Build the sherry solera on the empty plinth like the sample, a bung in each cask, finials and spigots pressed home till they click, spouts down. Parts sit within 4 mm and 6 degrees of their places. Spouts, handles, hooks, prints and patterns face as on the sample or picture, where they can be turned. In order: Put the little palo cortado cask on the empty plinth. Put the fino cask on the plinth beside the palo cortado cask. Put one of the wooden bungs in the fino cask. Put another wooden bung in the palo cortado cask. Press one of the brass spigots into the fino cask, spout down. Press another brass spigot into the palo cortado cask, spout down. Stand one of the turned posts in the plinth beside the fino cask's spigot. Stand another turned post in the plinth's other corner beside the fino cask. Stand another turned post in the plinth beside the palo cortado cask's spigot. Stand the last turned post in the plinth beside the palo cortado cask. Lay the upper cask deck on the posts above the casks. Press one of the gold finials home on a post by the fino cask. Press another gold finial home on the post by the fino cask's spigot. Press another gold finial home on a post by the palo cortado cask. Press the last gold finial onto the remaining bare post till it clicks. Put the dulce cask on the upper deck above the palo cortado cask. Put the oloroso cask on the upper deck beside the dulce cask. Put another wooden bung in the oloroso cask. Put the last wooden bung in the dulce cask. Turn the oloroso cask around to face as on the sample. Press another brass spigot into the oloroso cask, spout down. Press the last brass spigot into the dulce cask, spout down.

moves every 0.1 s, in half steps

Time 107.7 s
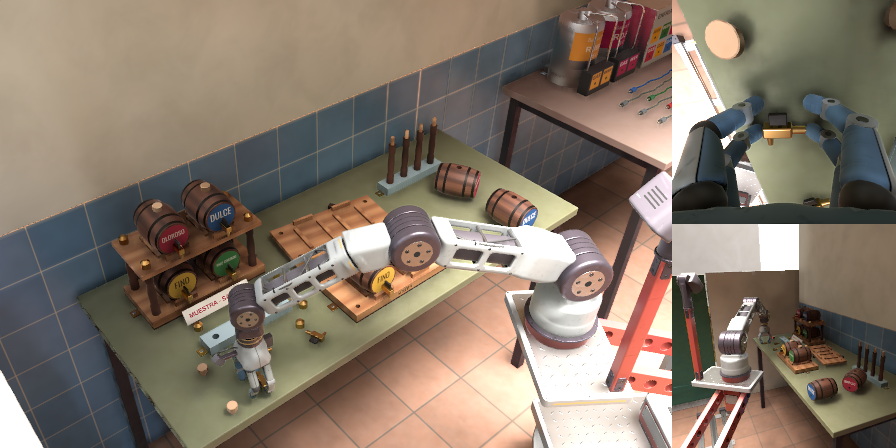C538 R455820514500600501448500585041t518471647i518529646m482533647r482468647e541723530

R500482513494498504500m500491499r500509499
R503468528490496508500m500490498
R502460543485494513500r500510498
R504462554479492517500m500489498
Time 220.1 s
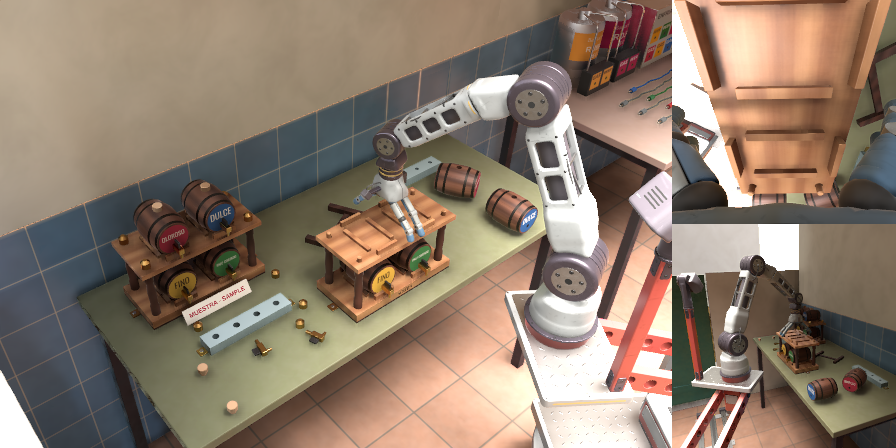C538 R537774607501600500436500576126t518399627i518602629m482601629r482397628e605660569

R498490499t500504503i500496503m500496503r500504503
R495480498t500507506i500492505m500492505r500508505
R489474495t500510509i500489507m500489507r500511507
R482476492501500498500t500511508i500488507m500488507r500512507
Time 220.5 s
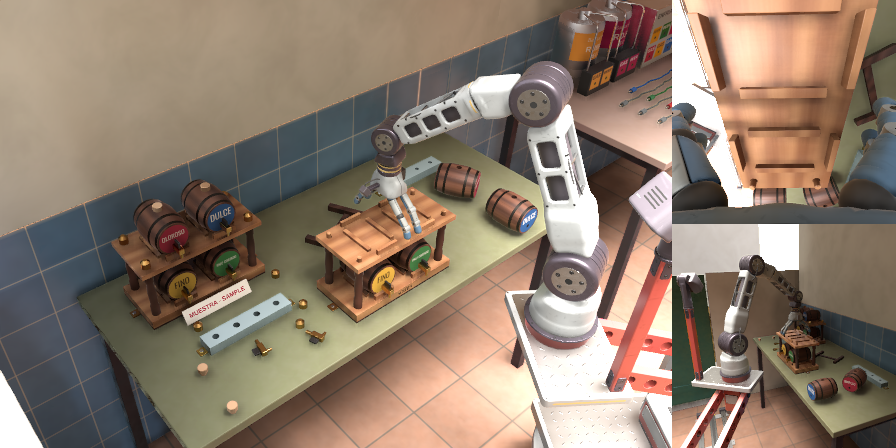C538 R536770607501600500436500576126t518407634i518593635m482592635r482407634e605659568

R475478488t500511508i500489507m500489507r500511507
R470482484501500498500t500511508i500491507m500490507r500510507
R466484482503500499500t500510507i500490507m500490507r500510507
R462488478t500510506i500489506m500489506r500511506
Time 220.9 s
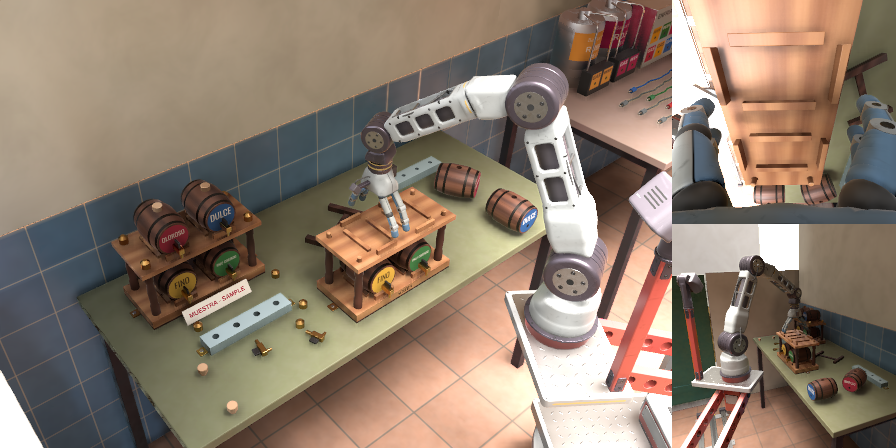C538 R529766604502600502436500576126t518421644i518581643m482580643r482419643e603660567

R456490476502500496500t500510504i500488505m500488505r500511505
R452494476502500496500t500508502i500489503m500488503r500512503
R450496475t500506500i500490501m500490501r500510501
R451498473503500497500i500490500m500490500r500510500
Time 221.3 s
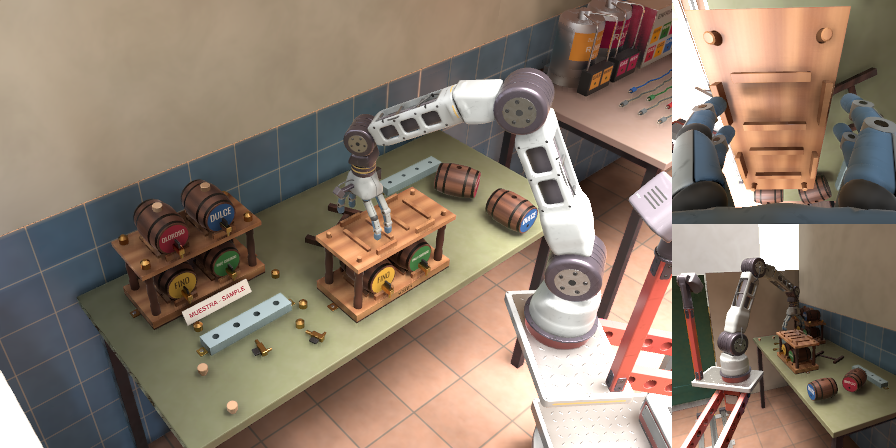C538 R520765599504600503436500576120t518431647i518567647m482565647r482433647e597662566

R451498473t500504500i500490500m500491500r500509500
R449500472503500497500t500505500i500490500m500490500r500510500
R450500475502500496500t500508500i500489500m500490500r500510500
R450502475502500496500t500509500i500489500m500489500r500511500
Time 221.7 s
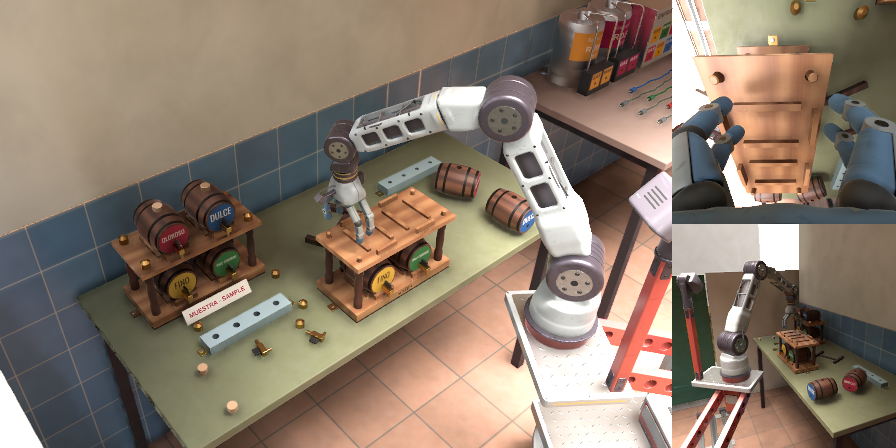C538 R510765594507600505436501577099t518439647i518554647m482553647r482445646e589666565

R450502475503500497500t500510500i500489500m500489500r500511500
R451502473503500497500t500509500i500489500m500489500r500511500
R449504472503500497500t500509500i500488500m500489500r500511500
R452506474503500497500t500509500i500488500m500489500r500512500
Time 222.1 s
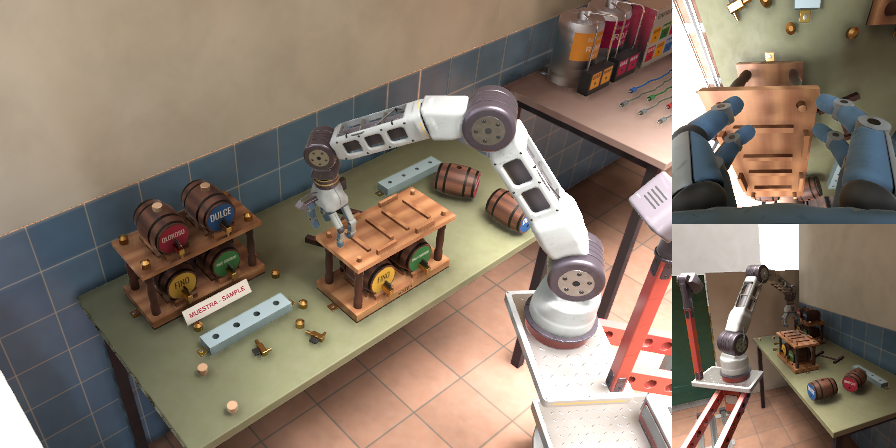C538 R500765589510599508436500577073t518451647i518540647m482540647r482459646e581671563

R454510475503500497500t500509500i500488500m500489500r500512500
R457516478502500496500t500509500i500488500m500488500r500512500
R461520480502500496500t500509500i500495500m500495500r500505500
R464524482t500509500i500495500m500495500r500505500
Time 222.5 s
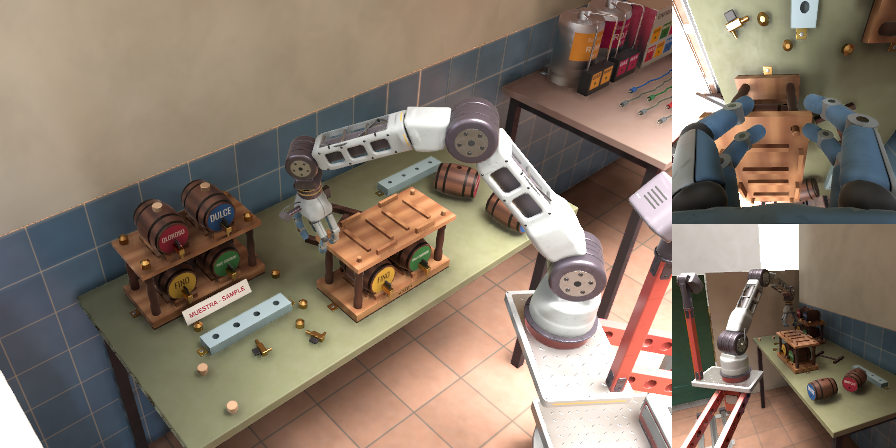C538 R491768584512599509436501577051t518462647i518529647m482529647r482470647e572677562

R470528484503500497500t500510500r500504500
R472532485t500504500i500498500r500501500
R477538487503500497500t500508498i500487497m500487496r500513497
R480540491t500502500i500499500m500499500r500501500
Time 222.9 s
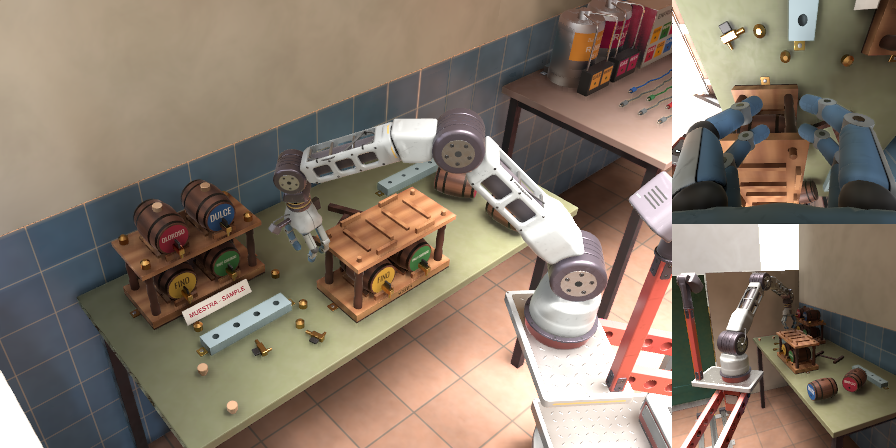C538 R486775582514598511436500577034t518472646i518522646m482522645r482477645e566683561

R484548493502500496500i500501500m500501500r500500501
R487550494502500496500t500501501i500505501m500505501r500495501
R493556497503500497500
R496554498503500497500
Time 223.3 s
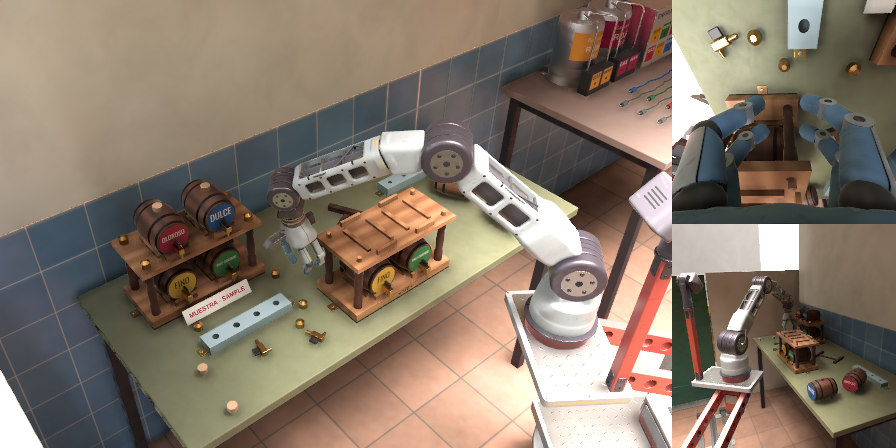C538 R484785581516598513436500577036t518473647i518525646m482526646r482474646e560688560

R498556499i500501500m500501500
R500554500503500497500
R500550500
R500548500503500497500
